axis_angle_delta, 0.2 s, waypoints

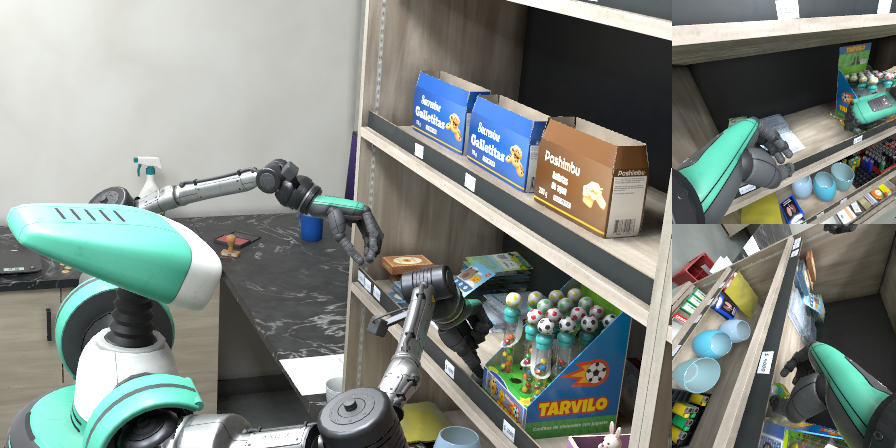R 566 -79 31, 53 -20 -82, 35 94 0, 18, tips 15 24 124, 15 70 125, 6 43 74, -10 40 66, -22 40 59. L 472 196 124, 20 -56 -81, -95 10 -30, 5, tips 15 -37 125, 21 -57 125, 4 -57 125, -13 -57 122, -28 -60 109. Base. Camera -201 -1465 745, 33 89 -30, 94 -33 5

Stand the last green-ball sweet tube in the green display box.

right position: -0.2 0.2 0.0; rotation: 0.03 0.02 1.00 8.0; gripper: 1.8; thumb: 0.0 0.0 0.0; index: 0.0 0.0 0.0; middle: 0.0 0.0 0.0; ring: 0.0 0.1 -0.1; little: 0.0 0.0 0.0
left position: 0.0 0.0 0.0; gripper: 0.5; thumb: 0.0 0.0 0.0; index: 0.0 0.0 0.0; middle: 0.0 0.0 0.0; ring: 0.0 0.0 0.0; little: 0.0 0.0 0.0
base: 0.0 0.0 0.0
